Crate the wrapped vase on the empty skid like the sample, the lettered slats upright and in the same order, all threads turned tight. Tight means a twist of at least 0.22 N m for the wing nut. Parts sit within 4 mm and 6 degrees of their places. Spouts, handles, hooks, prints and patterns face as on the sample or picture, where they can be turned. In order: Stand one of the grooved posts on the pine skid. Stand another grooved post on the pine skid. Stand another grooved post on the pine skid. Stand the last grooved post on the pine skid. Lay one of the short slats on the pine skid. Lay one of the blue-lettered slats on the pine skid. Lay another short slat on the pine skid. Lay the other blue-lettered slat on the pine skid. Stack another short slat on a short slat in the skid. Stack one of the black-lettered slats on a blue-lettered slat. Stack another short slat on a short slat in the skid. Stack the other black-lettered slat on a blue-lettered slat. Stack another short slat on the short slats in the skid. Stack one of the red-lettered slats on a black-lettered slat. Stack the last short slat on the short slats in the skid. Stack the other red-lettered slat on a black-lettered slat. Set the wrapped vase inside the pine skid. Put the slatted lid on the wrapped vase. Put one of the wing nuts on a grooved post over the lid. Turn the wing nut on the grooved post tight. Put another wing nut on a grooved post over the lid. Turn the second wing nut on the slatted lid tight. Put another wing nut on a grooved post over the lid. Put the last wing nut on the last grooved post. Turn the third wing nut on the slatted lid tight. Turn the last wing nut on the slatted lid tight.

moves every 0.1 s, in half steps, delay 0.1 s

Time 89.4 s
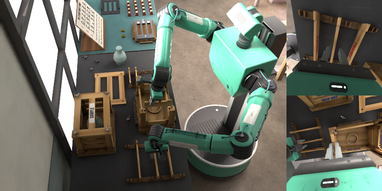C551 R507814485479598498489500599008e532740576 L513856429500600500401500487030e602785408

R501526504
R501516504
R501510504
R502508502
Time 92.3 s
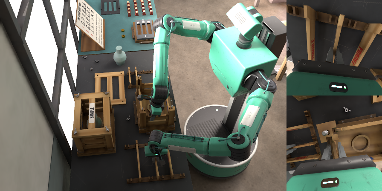C551 R508845485480598498489500599024e527752570 L513868429500600500401500488008e601789408

R500452508500498502500 L503450505
R494436531500490502500 L506420511e504464503
R487432554500480502500 L506402520e503456505
R480440578500474502500 L508398538e503456507
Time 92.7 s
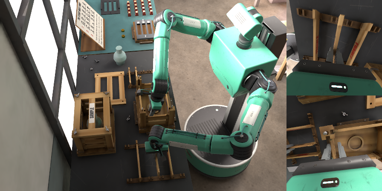C551 R506835489479598497484500599024e527747575 L513855430500600500401500487008e602785408

R477454589500472502504 L515408558e498460510
R477464593500470502500 L519424575e493464513
R474466595500468502500 L521436588e487470516
R476468597500466502500 L523446595e484472517
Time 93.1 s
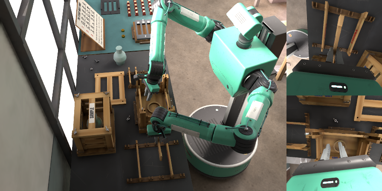C551 R501825508478597492462500593028e525741597 L516837444500600499401500488008e603775410

R476470597498464502500 L524454599e479472520
R476472595498462502500 L524456601502502500500e476468526
R476470595497462504500 L524456601
R476470595499460504500 L524456601
